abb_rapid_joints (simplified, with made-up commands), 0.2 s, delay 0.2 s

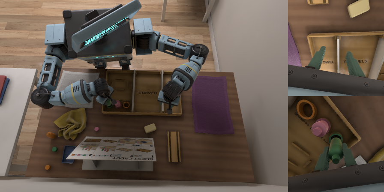R joints 116 16 -85 117 89 -96 47, 373 -12 83, 0 -1 -100, 80 -60 0, 31. L joints 128 65 -84 111 98 -101 25, 463 340 163, -1 0 -100, -38 -93 1, 52. Torso joints 371. Base. Camera 816 160 1157, -39 5 -92, 11 99 1
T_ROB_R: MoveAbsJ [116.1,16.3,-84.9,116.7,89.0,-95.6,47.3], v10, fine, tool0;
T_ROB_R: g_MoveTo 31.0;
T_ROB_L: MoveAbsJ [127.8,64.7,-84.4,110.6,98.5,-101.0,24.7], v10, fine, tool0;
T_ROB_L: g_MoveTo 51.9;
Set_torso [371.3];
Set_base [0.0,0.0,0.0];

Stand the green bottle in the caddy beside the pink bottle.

T_ROB_R: MoveAbsJ [115.7,16.0,-85.2,116.2,88.1,-95.1,47.0], v20, fine, tool0;
T_ROB_R: g_MoveTo 0.3;
Set_base [0.0,-0.2,0.0];
